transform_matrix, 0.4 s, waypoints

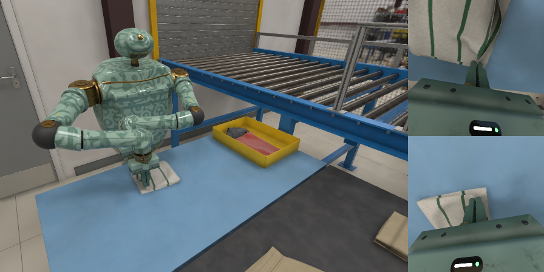R 434 -146 35, 0 -1 -100, -10 -100 1, 3. L 294 -130 35, 0 1 -100, -9 -100 -1, 3. Base. Camera 1167 -438 655, -69 56 -46, 62 79 3
right matrix: 0.995 -0.100 0.002 0.434 -0.100 -0.995 -0.006 -0.146 0.003 0.006 -1.000 0.035; gripper: 0.003
left matrix: 0.996 -0.093 0.005 0.294 -0.093 -0.996 0.007 -0.130 0.004 -0.007 -1.000 0.035; gripper: 0.003
base: 0.000 0.000 0.000

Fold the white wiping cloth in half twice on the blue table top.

right matrix: 0.995 -0.100 0.003 0.433 -0.100 -0.995 -0.008 -0.152 0.004 0.008 -1.000 0.030; gripper: 0.013
left matrix: 0.996 -0.090 0.006 0.293 -0.090 -0.996 0.001 -0.136 0.005 -0.002 -1.000 0.029; gripper: 0.013
